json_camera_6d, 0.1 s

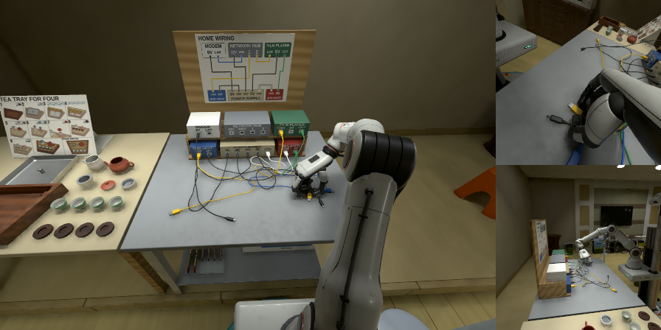R 253 134 823, 4 91 41, -99 7 -8, 11, tips 24 42 155, 25 89 157, 9 61 99, -14 58 87, -31 57 78. Base. Head -2 42. Camera 651, 0 -74 -67
{"arm": {"position": [0.253, 0.134, 0.823], "rotation": [0.099, 0.407, -0.908, -0.994, 0.074, -0.075], "gripper": 0.011, "thumb": [0.024, 0.042, 0.155], "index": [0.025, 0.089, 0.157], "middle": [0.009, 0.061, 0.099], "ring": [-0.014, 0.058, 0.087], "little": [-0.031, 0.057, 0.078]}, "base": [0.000, 0.000, 0.000], "head": [-0.034, 0.732]}

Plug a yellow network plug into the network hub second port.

{"arm": {"position": [0.253, 0.134, 0.824], "rotation": [0.058, 0.408, -0.911, -0.998, 0.045, -0.043], "gripper": 0.010, "thumb": [0.024, 0.044, 0.155], "index": [0.025, 0.089, 0.157], "middle": [0.009, 0.061, 0.102], "ring": [-0.014, 0.058, 0.090], "little": [-0.030, 0.056, 0.081]}, "base": [0.000, 0.000, 0.000], "head": [-0.035, 0.732]}
